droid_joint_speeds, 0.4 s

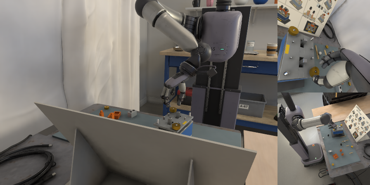R joints 112 26 50 119 69 84 -37, 446 -91 889, 0 0 -100, 65 -76 0, 27, tips 12 19 104, 20 59 105, 6 59 105, -8 34 55. Torso joints 775. Base. Camera 1099 101 1146, -85 -43 -31, -45 89 0

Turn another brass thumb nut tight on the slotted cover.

[0.33, 0.58, -0.49, 0.33, -0.94, -1.27, -1.52, 0.66, 0.000, 0.000, 0.000, 0.000, 0.000, 0.000, 0.000, 0.000, 0.000, 0.000, 0.000, 0.000, 0.002, 0.000, 0.000, 0.000]
